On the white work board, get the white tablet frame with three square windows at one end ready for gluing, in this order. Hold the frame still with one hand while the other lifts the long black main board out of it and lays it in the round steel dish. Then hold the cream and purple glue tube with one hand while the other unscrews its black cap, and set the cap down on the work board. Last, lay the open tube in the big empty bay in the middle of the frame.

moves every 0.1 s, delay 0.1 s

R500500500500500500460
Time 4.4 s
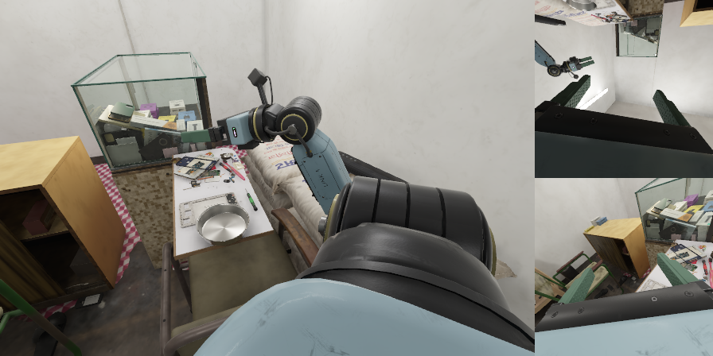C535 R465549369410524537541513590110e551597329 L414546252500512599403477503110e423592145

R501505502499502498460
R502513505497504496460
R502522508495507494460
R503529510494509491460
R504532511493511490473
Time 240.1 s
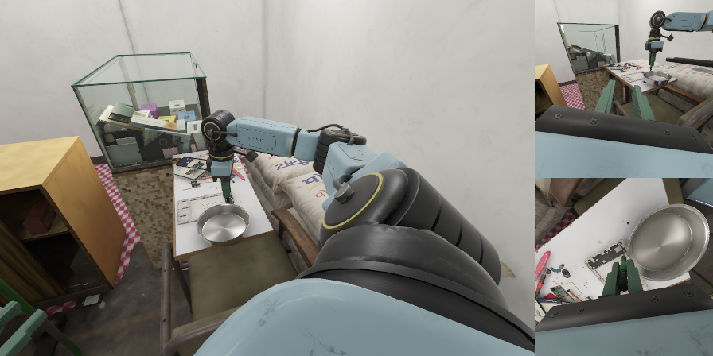C535 R470610389500600500502500400012e538558359 L410589295518500598595526483030e448612188

hold
hold
R500501500500490500500
R500501500500471500500
R500502500500458500500
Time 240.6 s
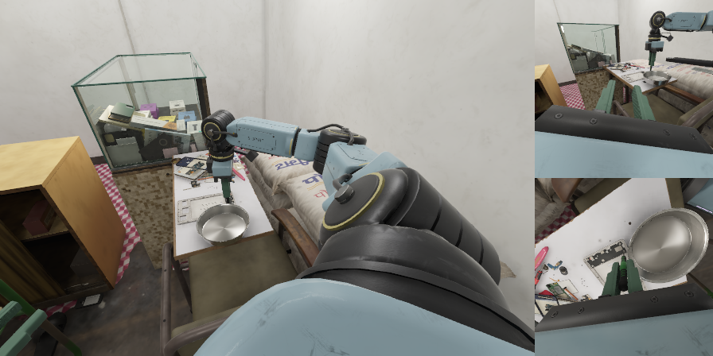C535 R470610389500600500522500402012e538558359 L410589295518500598595526483030e448612188

R500502500500454500500
R500502500500453500500
R500501500500453501500
R500501500500453501500
R500501500500453500500
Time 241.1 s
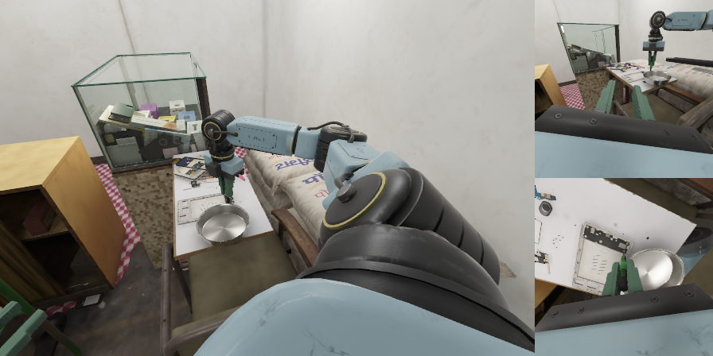C535 R470610389500600500593500463012e539556359 L410589295518500598595526483030e448612188

R500501500500453500500
R500501500500453500500
R500501500500453500500
R500501500500453500500
R500501500500453501500
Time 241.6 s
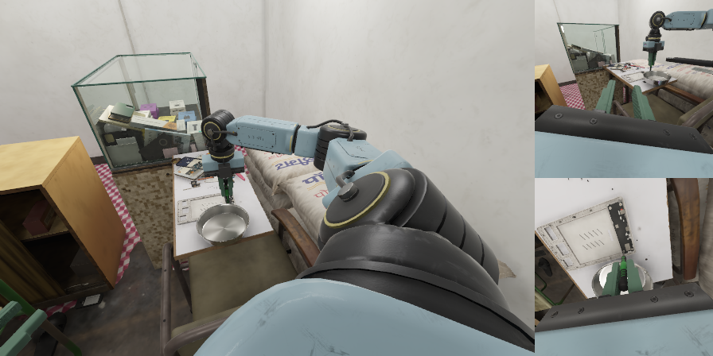C535 R470610390500600500591500541012e538555360 L410589295518500598595526483030e448612188

R500502500500453501500
R500502499500453500500
R500501499500453500500
R500501500500453500500
R500501500500453500500
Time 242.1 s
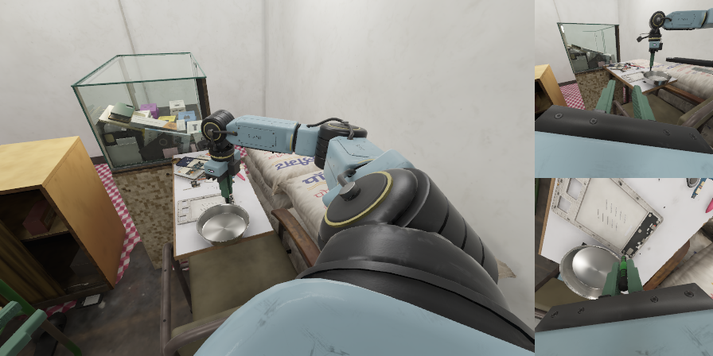C535 R470610389500600500517500599012e538554360 L410589295518500598595526483030e448612188

R500502500500454500500
R500502500500453500500
R500502500500453500500
R500502500499454500500
R500502500499453500500
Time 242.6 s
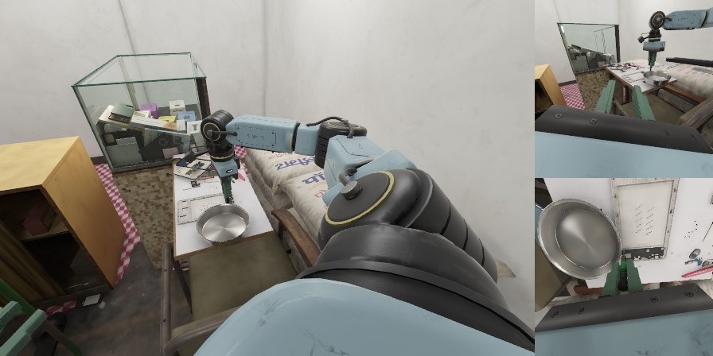C535 R470610390501600500441500581012e538554360 L410589295518500598595526483030e448612188

R500503500500453500500
R500503500500453501500
R501503500500453500500
R500503500500453500500
R500503500500453500500
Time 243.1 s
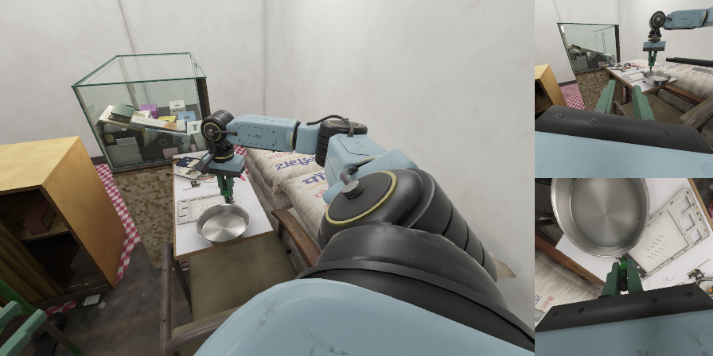C534 R470610390500600501400500505012e539553360 L410589295518500598595526483030e448612188

R500503500500454500500
R500502500500453500500
R500502500500453500500
R500503500500453500500
R500503500500460500500
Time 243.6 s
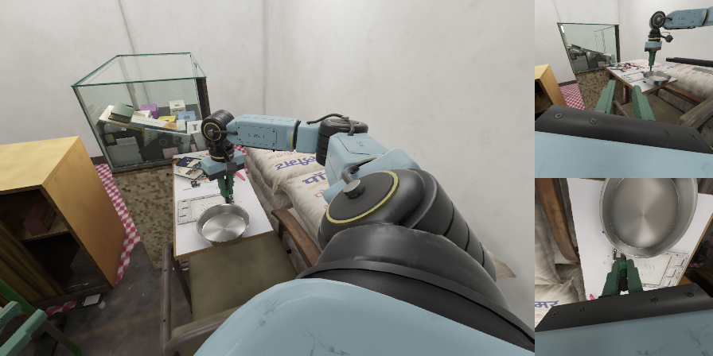C534 R470610390500600501433500426012e539552360 L410589295518500598595526483030e448612188

R500503500500478500500
hold
hold
R500496500
R500493500
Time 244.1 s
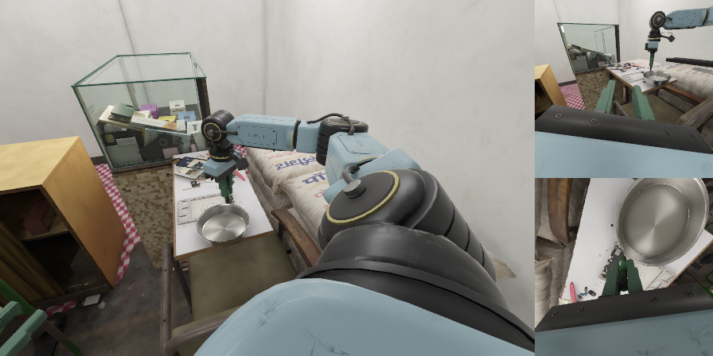C535 R470609389500600500449500414012e539552360 L410589295518500598595526483030e448612188

R500494501
R501497500500504500500
R500499500500523500500
R500500500500543500500
R500500500500552500500
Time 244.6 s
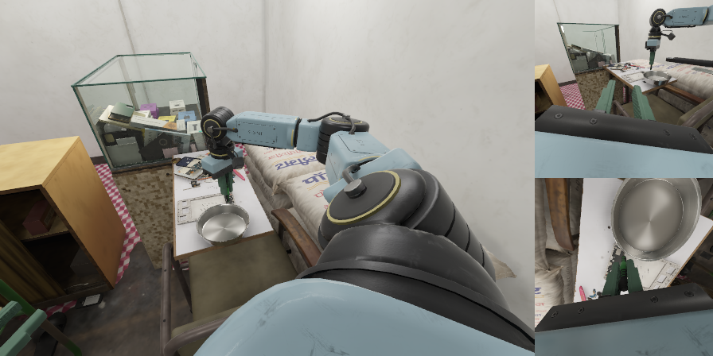C535 R470608389500600501423500436012e539552360 L410589295518500598595526483030e448612188

R500500500500554500500
R500500500499554500500
R500500500499553500500
R500500500500553500500
R500500500500554499500
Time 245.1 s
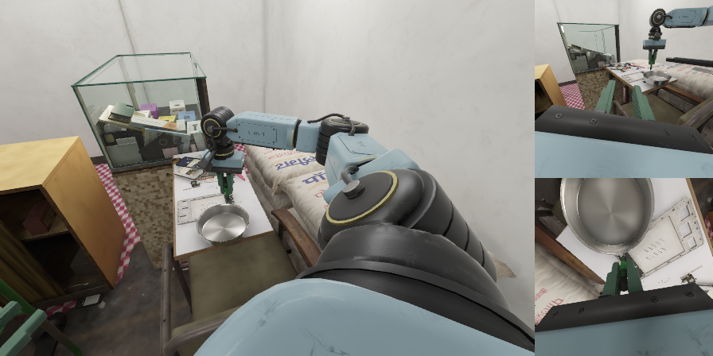C535 R470608389500600500409500541012e539552360 L410589295518500598595526483030e448612188

R500500500500555499500
R500500500500554500500
R500500500500553500500
R500500500500554500500
R500500500500554500500
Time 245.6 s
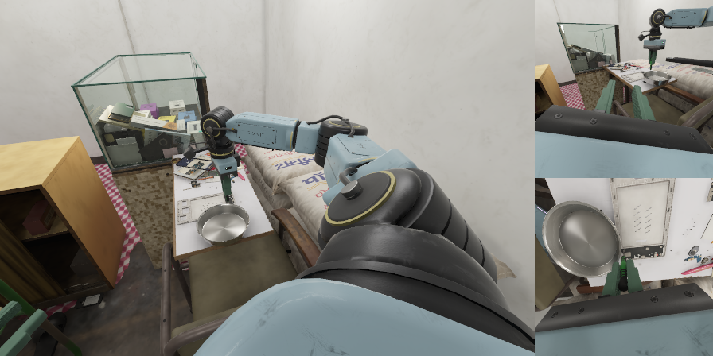C535 R470608389500600500478500598012e538553360 L410589295518500598595526483030e448612188

R500500500500554500500
R500500500500554500500
R500500500500554500500
R500500500499554500500
R500500500499553500500
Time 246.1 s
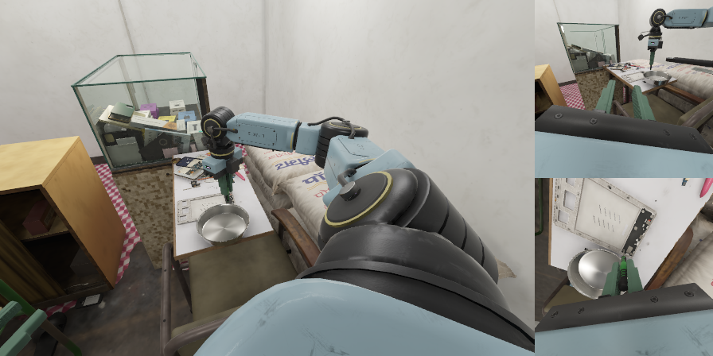C535 R470608389500600500572501569012e539554360 L410589295518500598595526483030e448612188

R500500500500553499500
R500500500500554499500
R500500500500554500500
R500500500500554500500
R500500500500554500500
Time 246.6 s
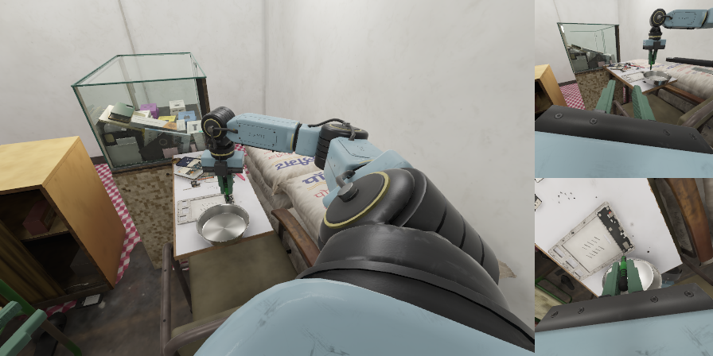C535 R470608389499600500597501475012e539555360 L410589295518500598595526483030e448612188

R500500500499554500500
R500500500499554500500
R500500500499554499500
R500500500500554499500
R500500500500551500500
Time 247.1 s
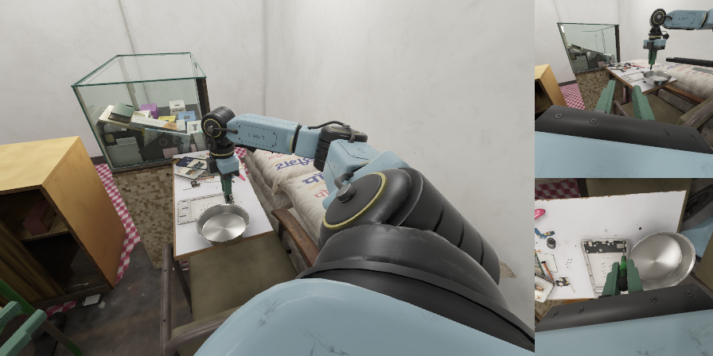C535 R470608389500600500529500404012e538557359 L410589295518500598595526483030e448612188

R500500500500531500500
R500500500500511500500
hold
hold
hold
R500503500
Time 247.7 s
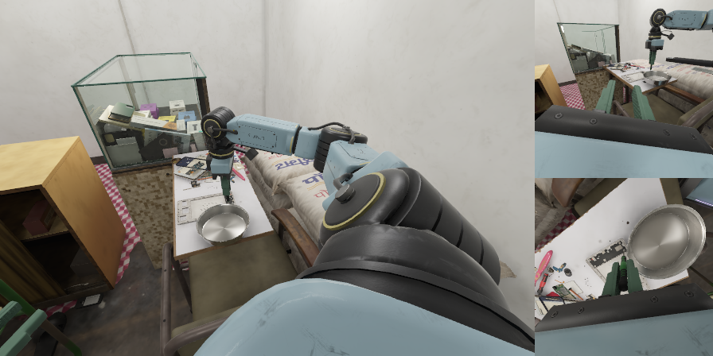C535 R470608389500600500501500400012e539557359 L410589295518500598595526483030e448612188

R500505500
hold
R500500500
hold
R500500500
R500501500
hold
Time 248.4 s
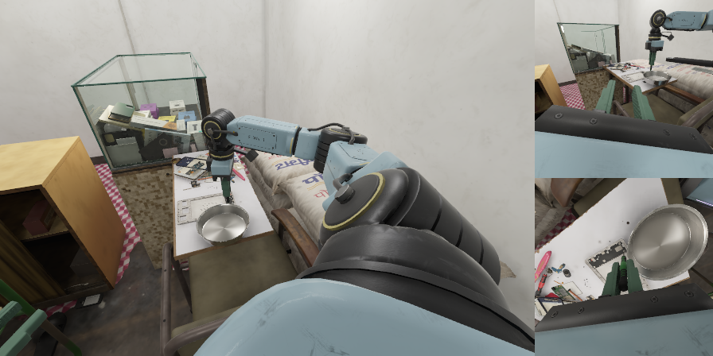C535 R470609389500600500501500400012e539557359 L410589295518500598595526483030e448612188

hold
hold
hold
R500501500
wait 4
R500501500
hold
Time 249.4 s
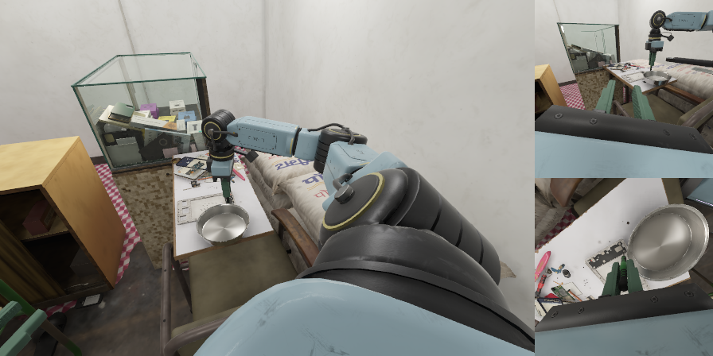C535 R470609389500600500501500400012e539557359 L410589295518500598595526483030e448612188

hold
hold
R500501500
hold
hold
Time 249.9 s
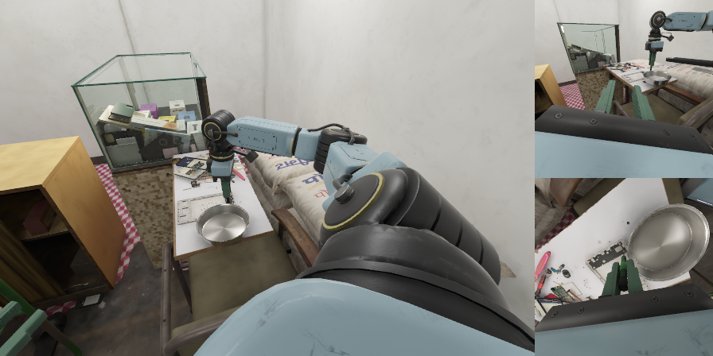C535 R470610389500600500501500400012e539557359 L410589295518500598595526483030e448612188

hold
R500500499
R500498499
hold
R500500500
hold
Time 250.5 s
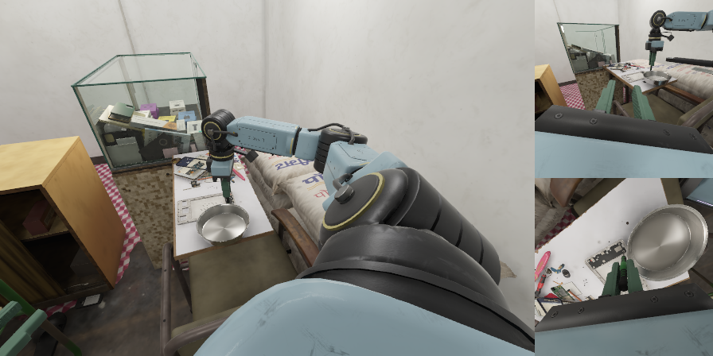C535 R470609389500600500501500400012e539557359 L410589295518500598595526483030e448612188

R500501501
hold
hold
hold
hold
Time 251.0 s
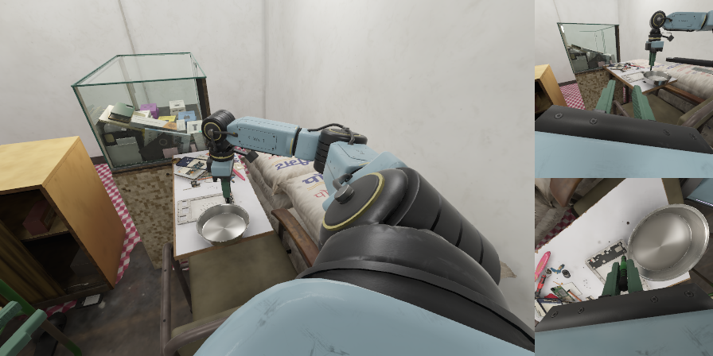C535 R470610389500600500501500400012e539557359 L410589295518500598595526483030e448612188

R500501499
hold
R500501500
hold
hold
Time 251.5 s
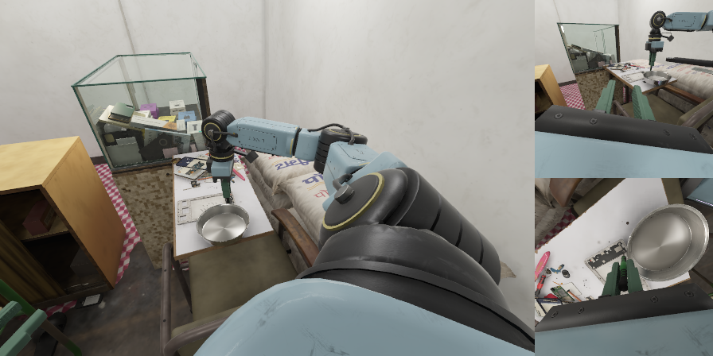C535 R470610389500600500501500400012e539557359 L410589295518500598595526483030e448612188

R500501500
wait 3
R500502500500489500500
R500502500500470500500
R500501500500457500500
R500502500500453500500
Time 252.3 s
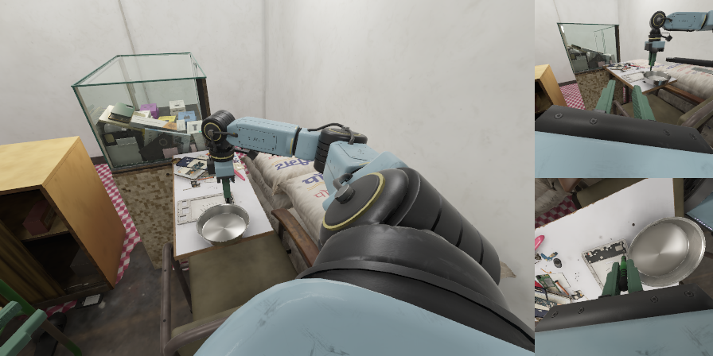C535 R470610389500600500538500408012e539557359 L410589295518500598595526483030e448612188

R500502500500453500500
R500501500500453500500
R500502500500453500500
R500502500500452500500
R500501500500452501500
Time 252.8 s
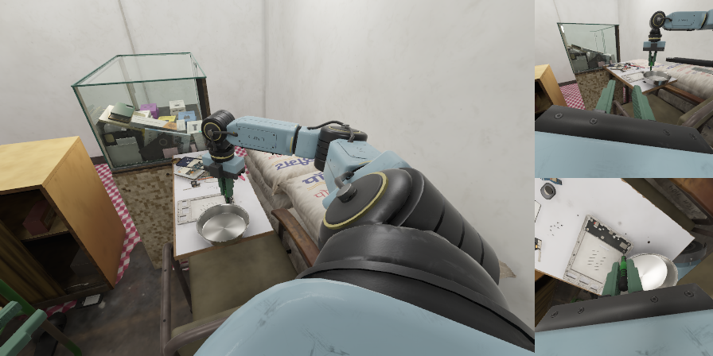C534 R470610389500600500596500471012e538556360 L410589295518500598595526483030e448612188

R500501500500453501500
R499501500500453500500
R499501500500452500500
R499501500500452500500
R500501500500453501500
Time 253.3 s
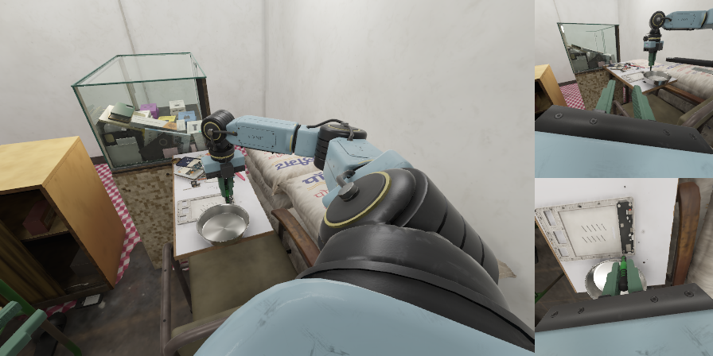C535 R470610389500600500582500557012e538555360 L410589295518500598595526483030e448612188

R500501500500453501500
R500502500500453501500
R500502499500453500500
R500501499500453500500
R500502500500453500500
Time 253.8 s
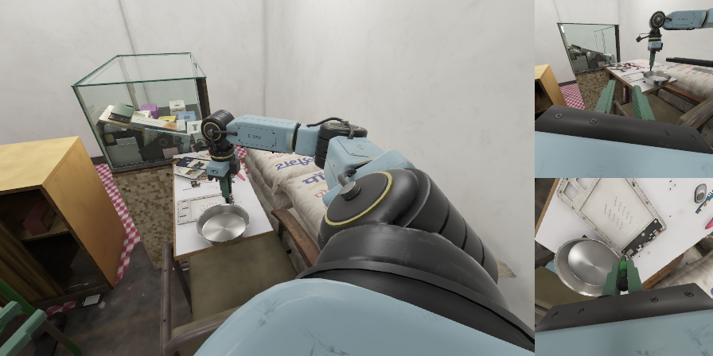C535 R470610389500600500499500600012e538554360 L410589295518500598595526483030e448612188

R500502500500453500500
R500502500500453500500
R500502500500452500500
R500502500499453500500
R500502500499453500500
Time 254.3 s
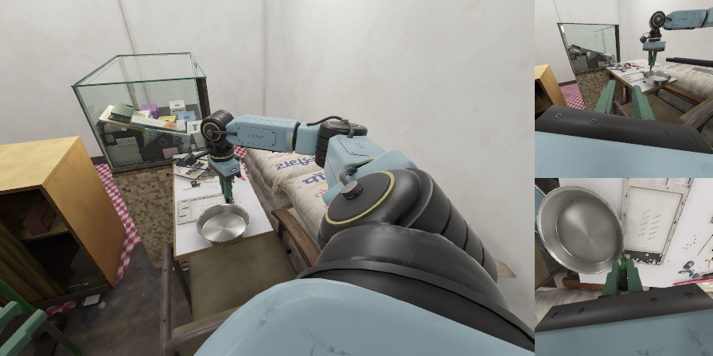C535 R470610389501600500427500569012e538553360 L410589295518500598595526483030e448612188

R500503500500453500500
R500503499500453501500
R500503500500453500500
R500503500500453500500
R500503500500453500500
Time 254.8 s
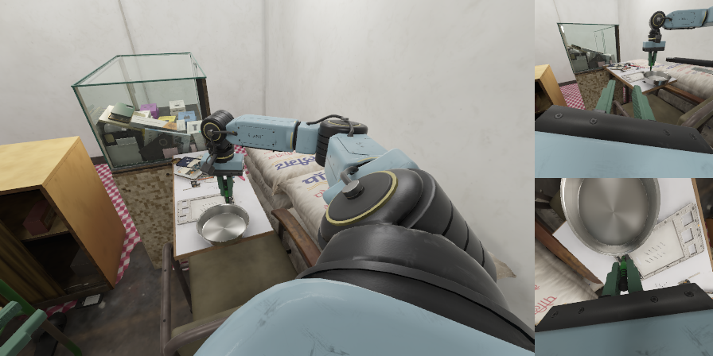C534 R470610389500600500401500487012e539553360 L410589295518500598595526483030e448612188

R500503500500453500500
R500503500500453500500
R500503500500453500500
R500503500500460500500
R500503500500478500500
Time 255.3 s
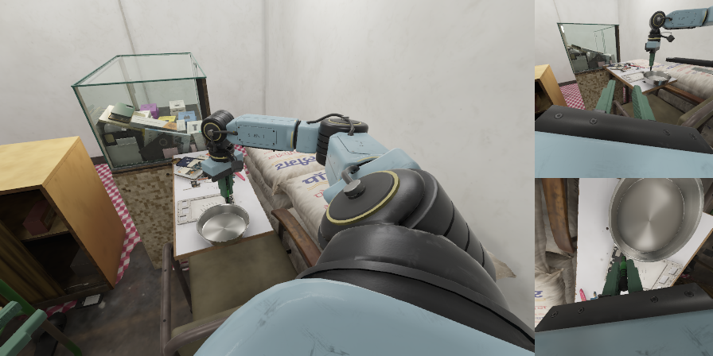C534 R470610389500600500447500415012e539552360 L410589295518500598595526483030e448612188

hold
hold
R500496500
R500493500
R500493500
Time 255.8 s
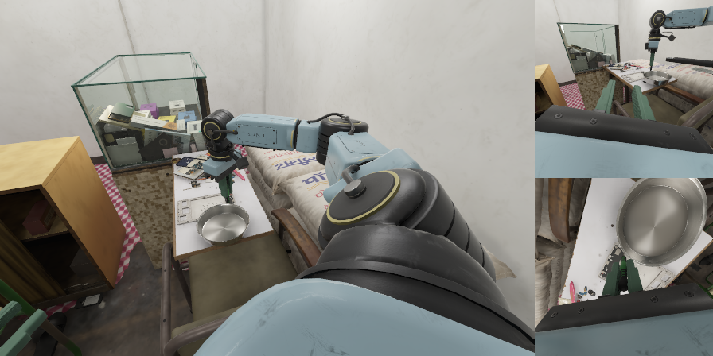C535 R470608389500600500449500414012e539552360 L410589295518500598595526483030e448612188

R500497500500504500500
R500499500500523500500
R500500500500543500500
R500500500500552500500
R500500500500554500500
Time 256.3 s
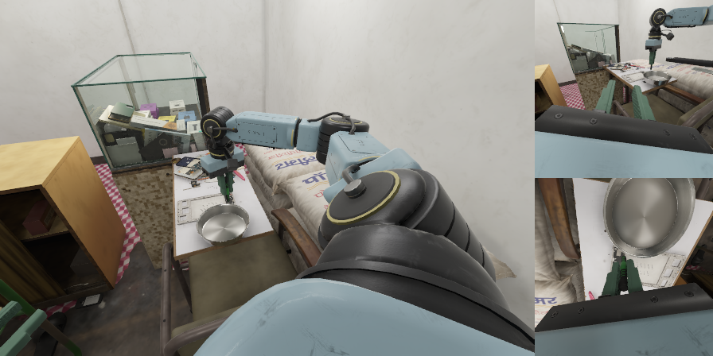C535 R470607389500600501412500452012e539552360 L410589295518500598595526483030e448612188

R500500500500554500500
R500500500499554500500
R500500500499554500500
R500500500500554500500
R500500500500554499500
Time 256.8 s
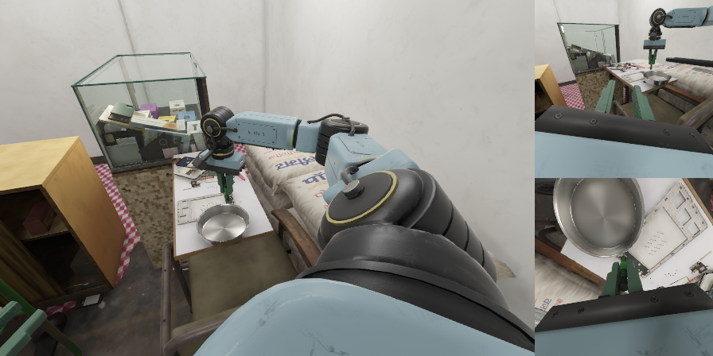C535 R470607389500600500414500550012e539553360 L410589295518500598595526483030e448612188

R500500500500554500500
R500500500500554500500
R500500500500554500500
R500501500500554500500
R500500500500554500500
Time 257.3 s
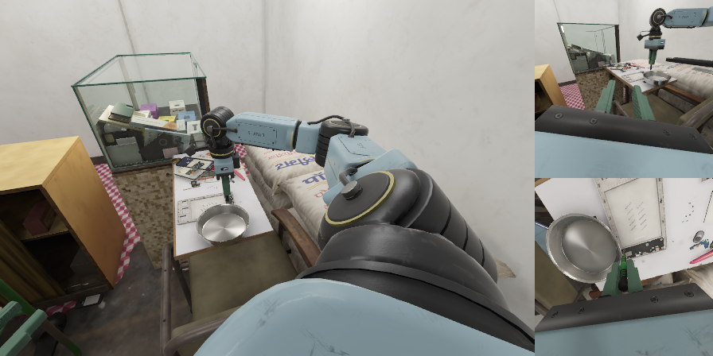C535 R470608389500600500498500600012e539553360 L410589295518500598595526483030e448612188

R500499500499554500500
R500500500499554499500
R500501500500554499500
R500500500500554500500
R500499500500554500500
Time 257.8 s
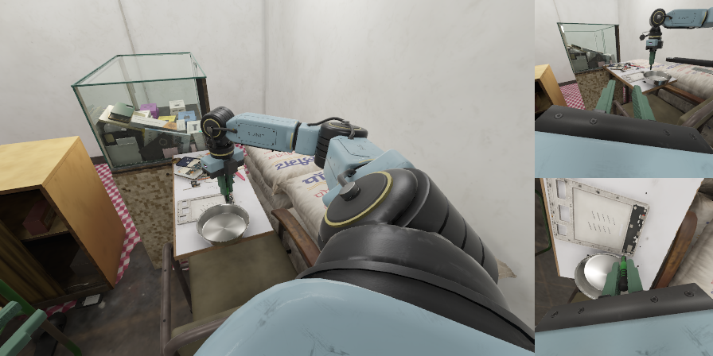C535 R470608389500600500584500554012e539554360 L410589295518500598595526483030e448612188

R500500500500554500500
R500501500500554499500
R500500500500554499500
R500500500500553500500
R500500500500554500500
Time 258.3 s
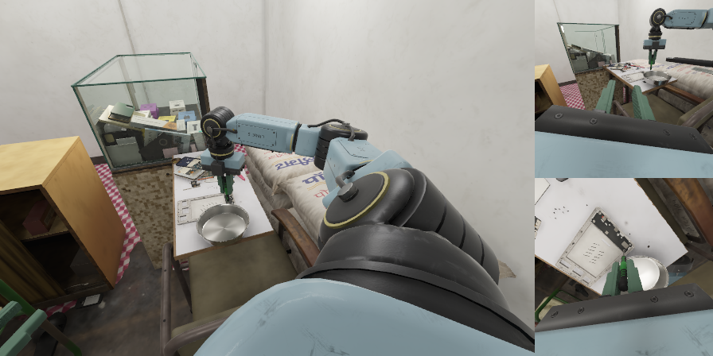C535 R470608389500600500590500456012e539555359 L410589295518500598595526483030e448612188

R500500500499554500500
R500500500499554500500
R500500500500554500500
R500500500500551500500
R500500500500532500500
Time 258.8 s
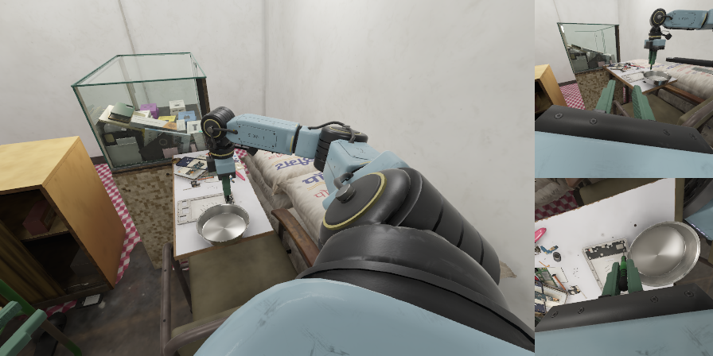C535 R470608389500600500505500400012e539557359 L410589295518500598595526483030e448612188

R500500500
hold
R500500500500500500500
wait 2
R500502500
R500504500
R500504499
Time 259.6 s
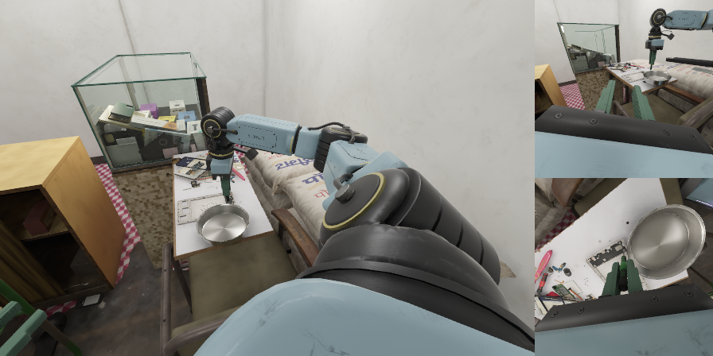C535 R470608389500600501502501400012e539557359 L410589295518500598595526483030e448612188

hold
R500500500
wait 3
R500501500
hold
hold
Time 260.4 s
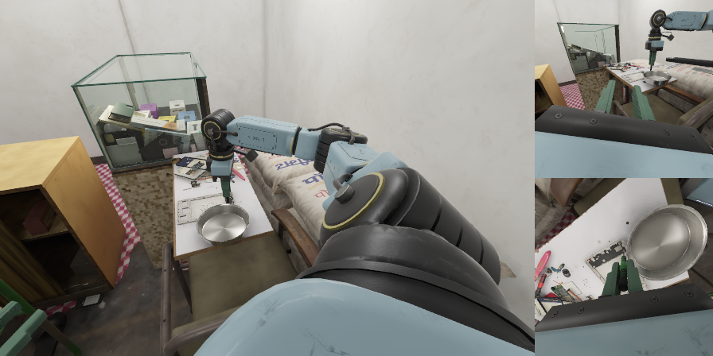C535 R470609389500600501502501400012e539557359 L410589295518500598595526483030e448612188

hold
hold
R500501500
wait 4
R500501500
hold
